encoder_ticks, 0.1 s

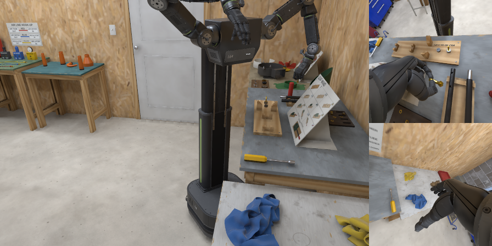R joints -4 128 33 124 -73 63 -126, 423 -231 1418, 0 0 -100, 100 0 0, 81, tips 13 -10 103, 18 89 104, 3 90 105, -11 90 102, -24 88 86. L joints 6 124 -68 125 130 -35 -104, 141 458 1078, -23 32 -92, -4 94 34, 0, tips 15 -29 90, 17 -44 92, 5 -38 53, -8 -36 47, -18 -35 43. Torso joints 927. Base. Camera 1329 -921 1595, -81 39 -43, 44 90 -3
2000,3505,2426,3463,1214,2768,615,81,13,-10,103,18,89,104,3,90,105,-11,90,102,-24,88,86,2113,3461,1271,3472,3522,1645,860,0,15,-29,90,17,-44,92,5,-38,53,-8,-36,47,-18,-35,43,927,0,0,2048

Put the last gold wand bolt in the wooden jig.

2000,3505,2425,3465,1211,2767,617,81,13,-10,103,18,89,104,3,90,105,-11,90,102,-24,88,86,2102,3420,1229,3551,3489,1710,836,0,18,-37,87,17,-37,87,5,-38,53,-8,-36,47,-18,-35,43,928,0,0,2048
